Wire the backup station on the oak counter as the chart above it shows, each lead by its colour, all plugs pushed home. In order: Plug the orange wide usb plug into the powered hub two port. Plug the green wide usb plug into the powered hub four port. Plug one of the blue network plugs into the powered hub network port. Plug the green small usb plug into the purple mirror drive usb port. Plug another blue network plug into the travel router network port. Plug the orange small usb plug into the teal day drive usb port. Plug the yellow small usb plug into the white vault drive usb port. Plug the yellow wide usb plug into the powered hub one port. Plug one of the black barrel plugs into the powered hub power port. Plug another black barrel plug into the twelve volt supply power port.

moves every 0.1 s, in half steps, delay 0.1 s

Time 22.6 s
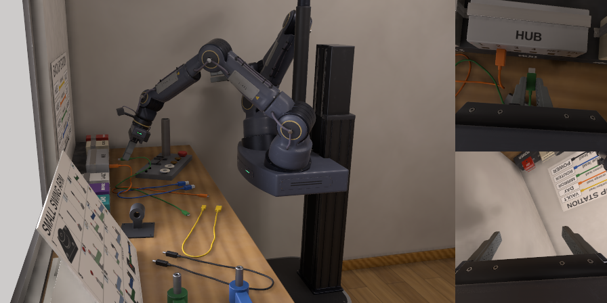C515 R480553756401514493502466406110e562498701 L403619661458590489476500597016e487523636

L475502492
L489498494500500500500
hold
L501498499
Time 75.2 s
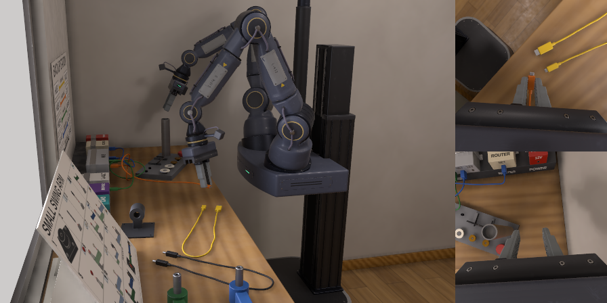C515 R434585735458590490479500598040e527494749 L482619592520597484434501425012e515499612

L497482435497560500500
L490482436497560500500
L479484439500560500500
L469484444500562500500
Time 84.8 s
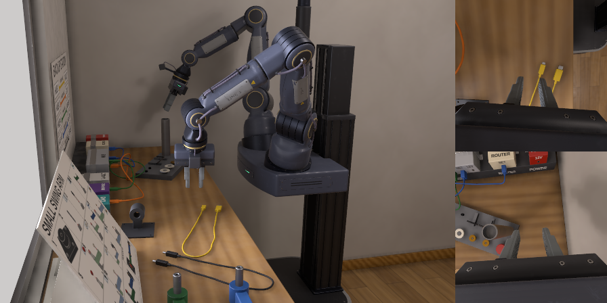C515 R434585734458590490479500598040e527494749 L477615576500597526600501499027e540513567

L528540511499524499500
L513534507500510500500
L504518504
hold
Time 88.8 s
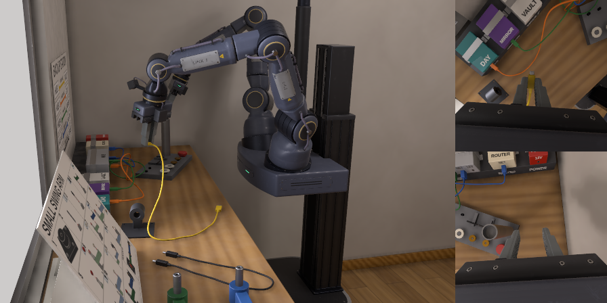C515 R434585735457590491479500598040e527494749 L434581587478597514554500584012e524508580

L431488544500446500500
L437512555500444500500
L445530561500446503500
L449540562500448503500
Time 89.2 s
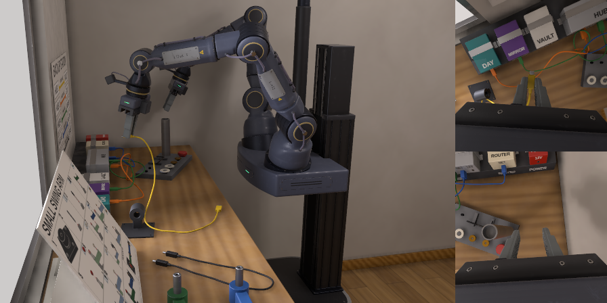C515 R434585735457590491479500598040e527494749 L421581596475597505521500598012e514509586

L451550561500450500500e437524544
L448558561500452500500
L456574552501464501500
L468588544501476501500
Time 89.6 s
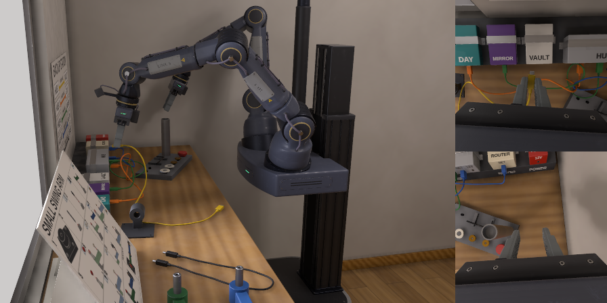C515 R434585735457590490479500598040e527493749 L409593610475597496484500599012e500514596

L486588523
L503582508
L516566501
L518550501
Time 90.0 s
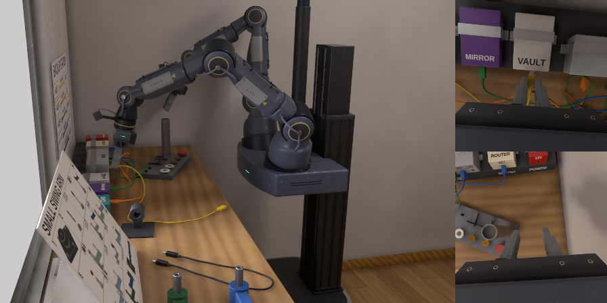C515 R434585735457590490479500598040e527493749 L407613614475597494477500597012e491521601

L516534501500500500500
L510524501
L506512500
L503504500
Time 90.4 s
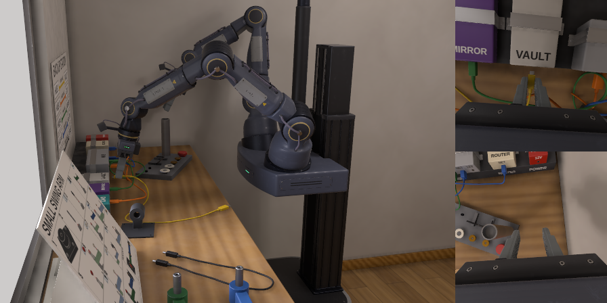C515 R434585735458590490479500598040e527493749 L409620615475597494477500597012e490523602

hold
hold
L496498499
L490498496499500501500
L490500496
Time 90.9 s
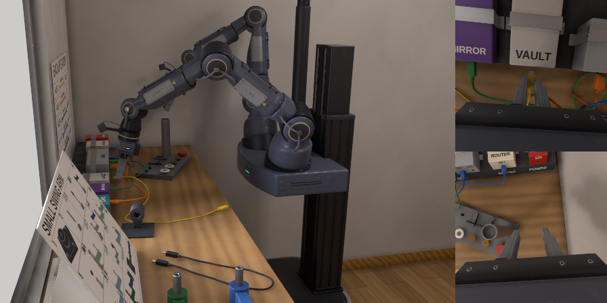C515 R434585735457590490479500598040e527493749 L408620615475597494477500597012e489524602

L494500497
L496500499
L496498499
L494498497
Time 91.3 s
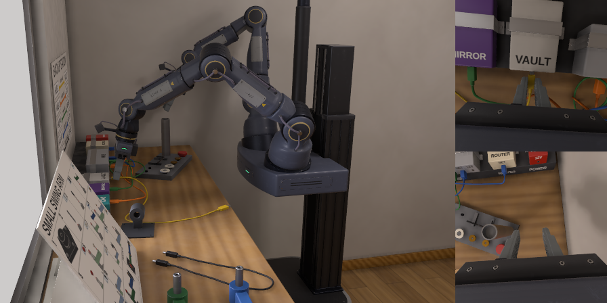C515 R434585735457590490479500598040e527493749 L407620614475597494477500597012e488525602

L494498497
L494498497
hold
hold
L499498499
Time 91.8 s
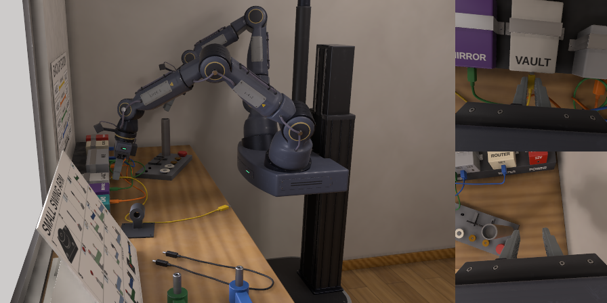C515 R434585735457590490479500598040e527493749 L407620614475597494477500597012e488525602

L501498499
hold
hold
L500500500
L499500499
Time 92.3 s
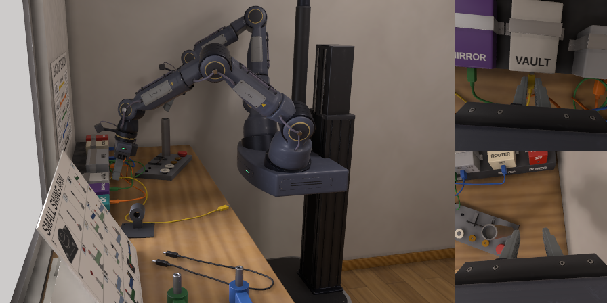C515 R434585735457590490479500598040e527493749 L407620614475597494477500597012e488525602

L496500499
L494498497
hold
hold
L492500497
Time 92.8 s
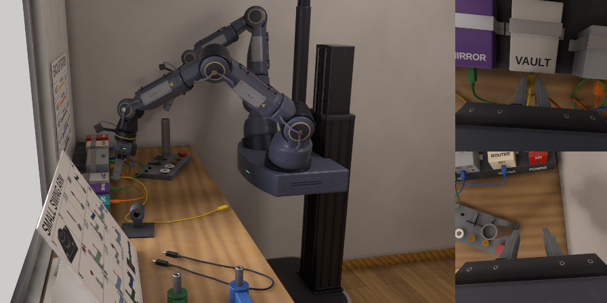C515 R434585735457590490479500598040e527494749 L407620614475597494477500597012e488525602

L487500496
L487500496
L487500496500500506500
L486500494
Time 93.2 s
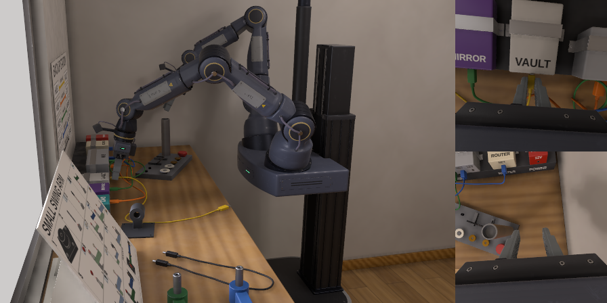C515 R434585735457590490479500598040e526494749 L406620614476597494477501597012e487526602

L487498496
hold
hold
L494500497
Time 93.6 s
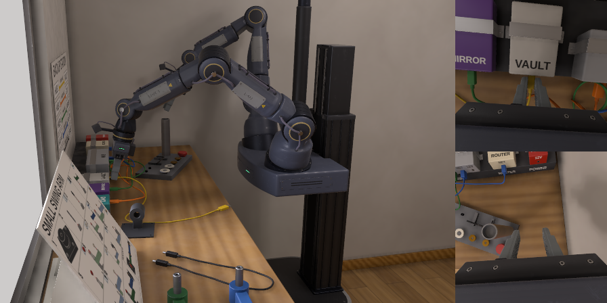C515 R434585735457590490479500598040e526494749 L406620614476597494477500597012e487527602

L501500499500500503500
hold
hold
hold
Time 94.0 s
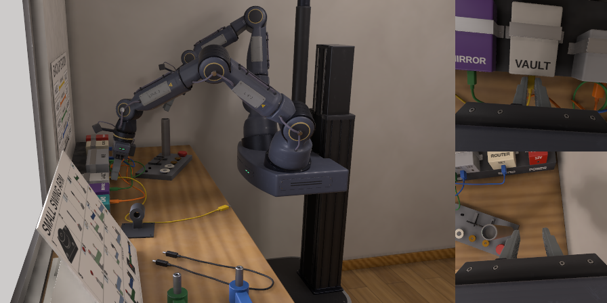C515 R434585735458590490479500598040e526494749 L406620614475597494477500597012e487526602

L503498500
hold
hold
hold
L503498500500500500510
L503498500500500500506
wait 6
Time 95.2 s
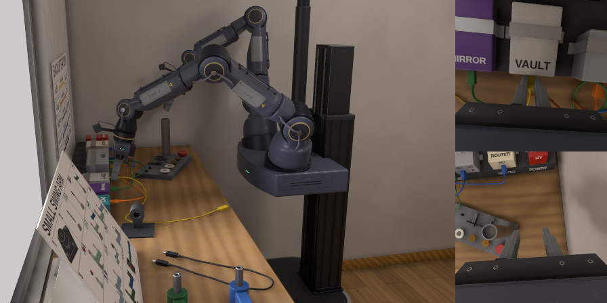C515 R434585735458590490479500598040e527493749 L406620614474596494477500597012e488526602

hold
hold
hold
hold
L504482499
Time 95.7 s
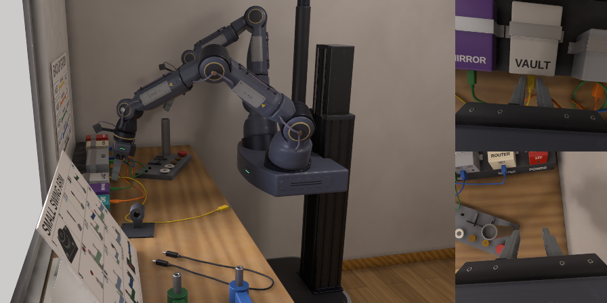C515 R434585735458590490479500598040e527493749 L406620614475597494477500597018e488526602

L504462499500500500513
L490444493500506500500
L483440483500514500500
L518456465500530500500
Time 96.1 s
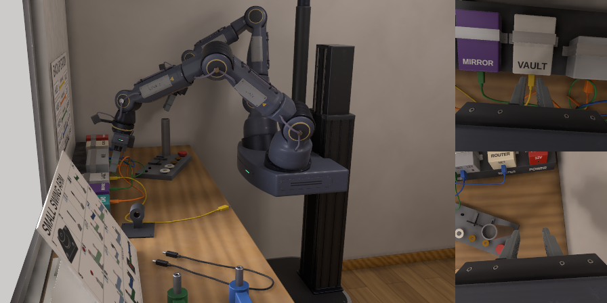C515 R434585735458590490479500598040e527493749 L404610612474597495482500598028e490523600

L563478453500548500500
L582492454500558500500
L582498463500564500500
L576500469500564500500
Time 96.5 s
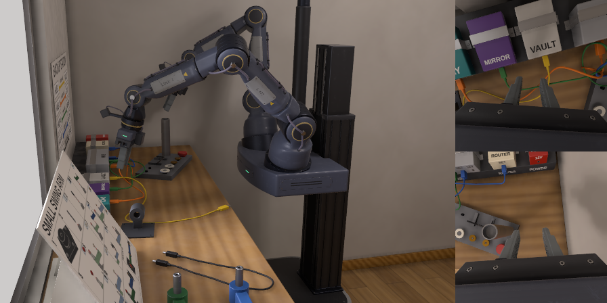C515 R434585735457590490479500598040e527493749 L417607604474597504517500599031e500518590

L575500467500566500500
L575498467500564500500
L576498469501564499500
L578500467501566499500
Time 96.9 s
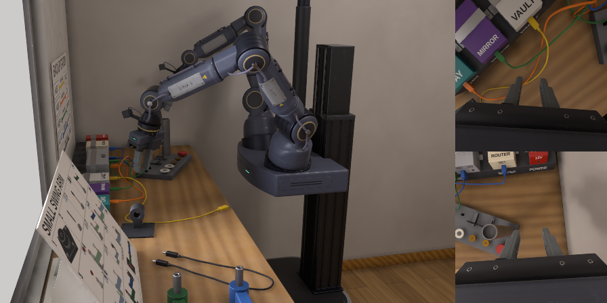C515 R434585735458590490479500598040e527493749 L435607596480597517566500575031e516516575

L576500469500566500500
L575500467500566500500e548508463
L575498467500566500500
L575500467500566500500
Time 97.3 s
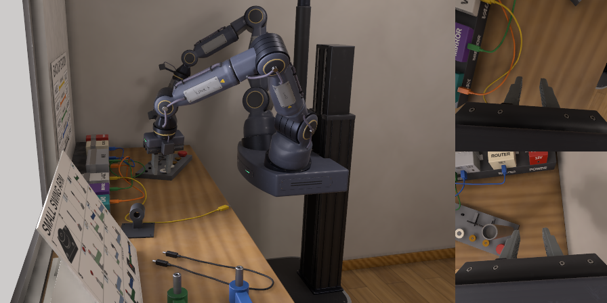C515 R434585734458590490479500598040e527493749 L452607588491596525594500533031e528517567

L575500470499564499500
L576500469499566499500
L576498469500566500500
L576500469500566500500
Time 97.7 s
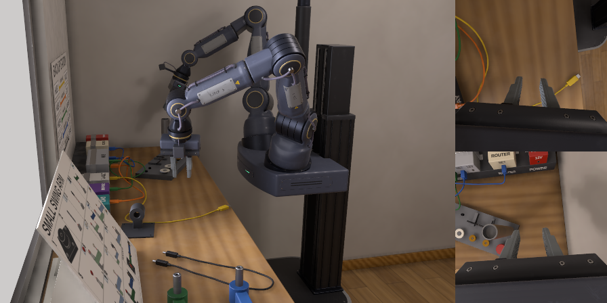C515 R434585734458590490479500598040e527493749 L468607581504597526599500484031e537516564

L578504473500564500500
L583510478500564500500
L585522486499560499500
L572542498499548499500
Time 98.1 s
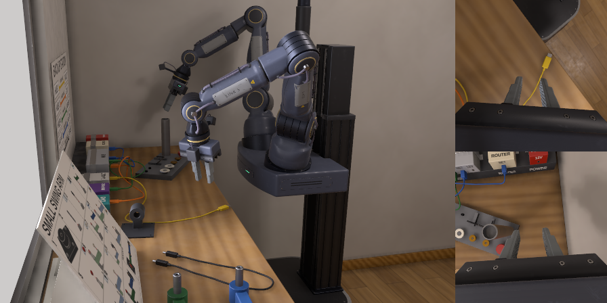C515 R434585734458590490479500598040e526493749 L484609577514597522583500445031e543515564

L554558508500532500500e510516484
L533554510500518500500
L514536506
L504518504500502500500
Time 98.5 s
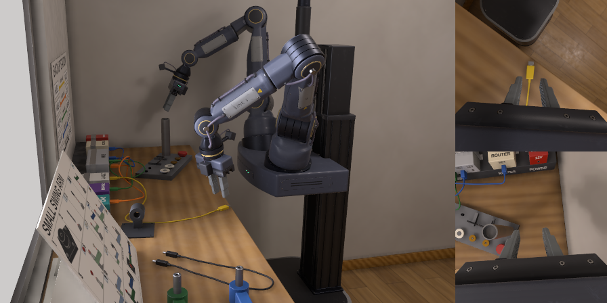C515 R434585734458590490479500598040e526494749 L494620578519597518569500428031e546517562

hold
hold
hold
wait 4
L501512504
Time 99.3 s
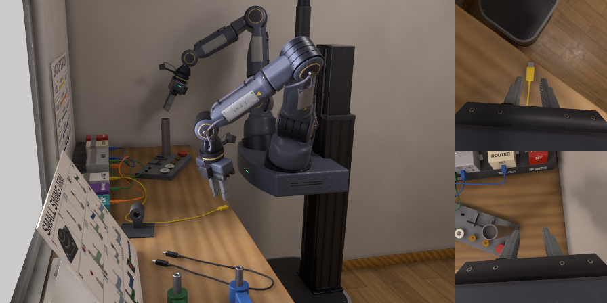C515 R434585734458590490479500598040e526494749 L494622578519597518569500428031e545518561

L503524506
L503530506
L503530506
L504524504
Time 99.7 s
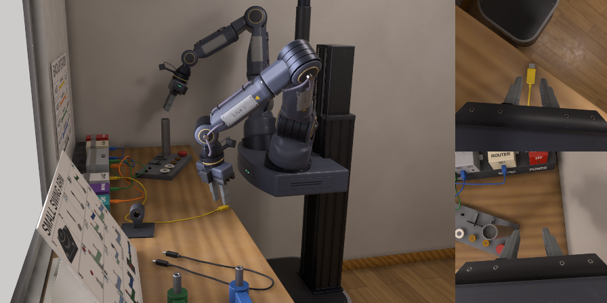C515 R434585734458590490479500598040e526494749 L494626579519597518569500428031e543521559

L503518503
L503514503
L503512503
hold
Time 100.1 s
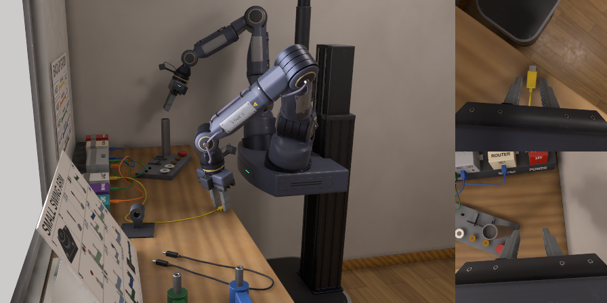C515 R434585734457590490479500598040e527494749 L494632580519597518569500428031e541524557

L501502501
L501502501500500500478
hold
hold
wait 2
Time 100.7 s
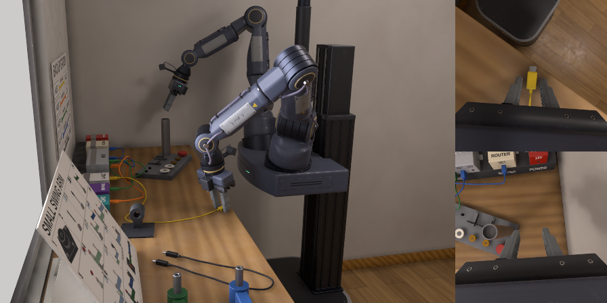C515 R434585734457590490479500598040e526494749 L494632580519597518569500428023e541524557

hold
hold
hold
L499486501
L493466507
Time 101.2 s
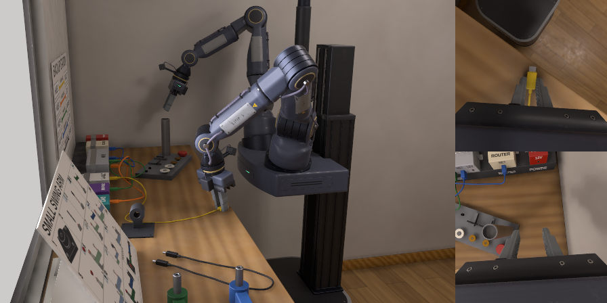C515 R434585734458590490479500598040e526494749 L494631580519597518569500428016e541523558

L475446520499494501500
L456438533500484500500
L441438543500470500500
L432442551500456500500
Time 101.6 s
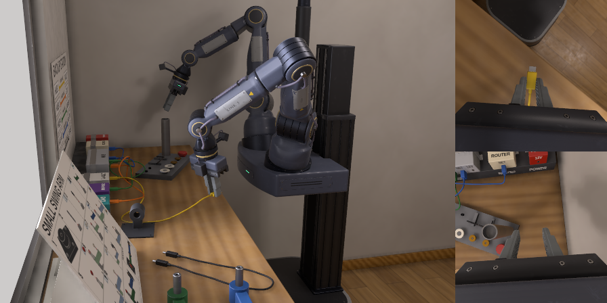C515 R434585734457590491479500598040e527494749 L485618586516597520578500437016e539518562

L434450550500448500500
L441458543501444501500
L445462541501440501500
L445464541500440500500
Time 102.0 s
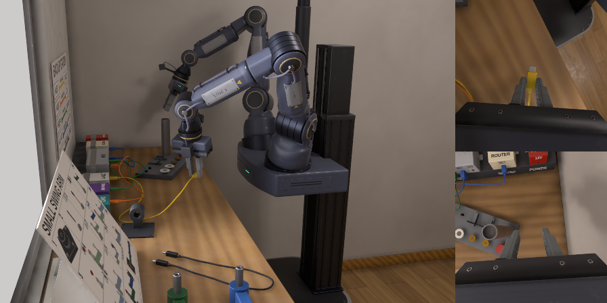C515 R434585734457590490479500598040e527494749 L471609596507597525597500475016e534514567

L441462543500440500500e480490517
L442462541501442501500
L445462541501442501500
L444462543500440500500
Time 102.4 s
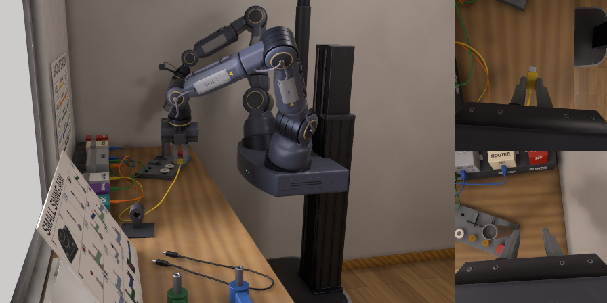C515 R434585734457590491479500598040e527494749 L460602604496597526599500514016e531512570

L442462541500440500500
L442462541500440500500
L445464541500440500500
L444464543500440500500
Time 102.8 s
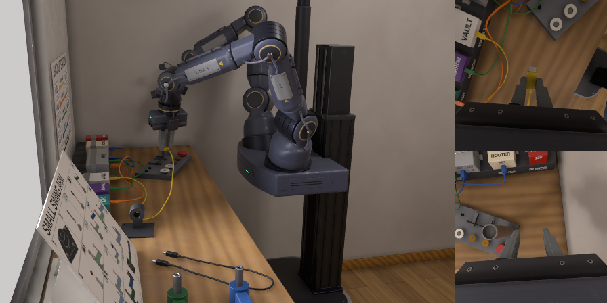C515 R434585735457590491479500598040e527494749 L445593614485597520579499561016e524508579

L441464543500440500500
L442468541500440500500
L439474541500440503500
L437480541500440503500
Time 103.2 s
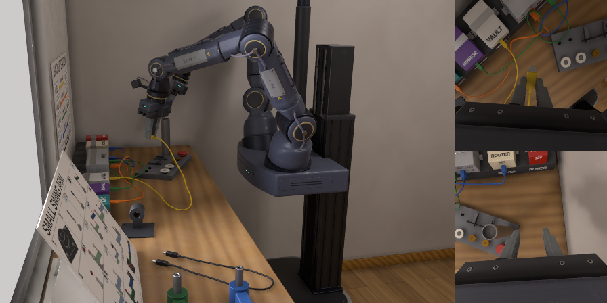C515 R434585735457590491479500598040e527494749 L433586622478597513549500587016e517507586

L437494538500442500500
L434508536500442500500
L429522537499442501500
L429538537499446501500
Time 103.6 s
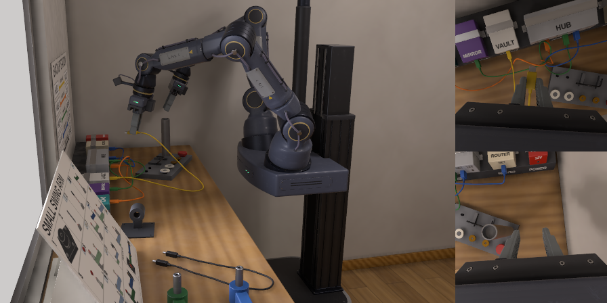C515 R434585735457590491479500598040e527493749 L418587631475597501506500600016e505509599

L438562534501458501500e429552551
L449584526501470501500
L475592514501484501500
L497588506
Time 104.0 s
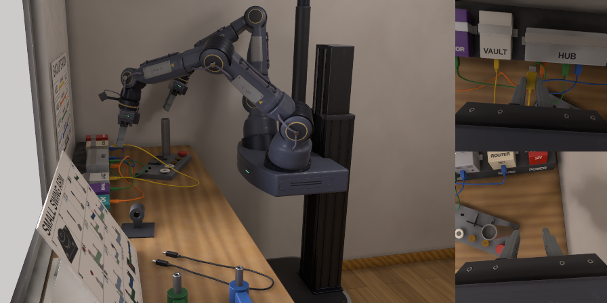C515 R434585735458590490479500598040e527493749 L405604638475597494477500597016e488522612

L506572500
L507556499
L504538499
L504530499
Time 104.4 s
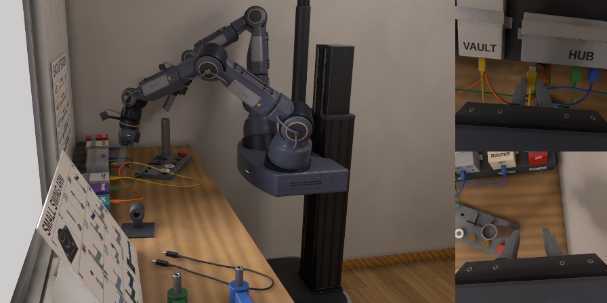C515 R434585735457590490479500598040e527493749 L405618639475597494477500597016e485526613

hold
L504504499
hold
hold
